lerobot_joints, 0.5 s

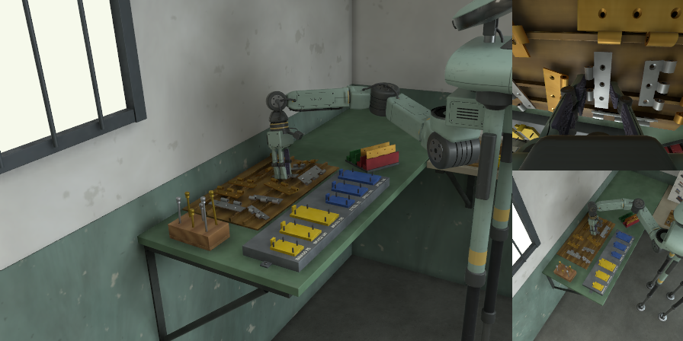R joints 41 99 -90 80 -67 94 -141, 775 31 32, -18 17 -97, 0 -99 -17, 39. Torso joints 618. Base. Camera -169 1510 768, 54 -75 -38, -83 -56 -6
{"j1.pos": 41.1, "j2.pos": 99.4, "j3.pos": -90.2, "j4.pos": 79.6, "j5.pos": -66.7, "j6.pos": 93.6, "j7.pos": -141.4, "grip.pos": 32, "t1.pos": 617.6, "forward.pos": 0.0, "left.pos": 0.0, "turn_left.pos": 0.0}

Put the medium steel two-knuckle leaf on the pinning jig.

{"j1.pos": 45.0, "j2.pos": 103.1, "j3.pos": -85.8, "j4.pos": 86.0, "j5.pos": -63.8, "j6.pos": 95.1, "j7.pos": -137.6, "grip.pos": 24, "t1.pos": 617.5, "forward.pos": -0.1, "left.pos": 0.0, "turn_left.pos": 0.0}
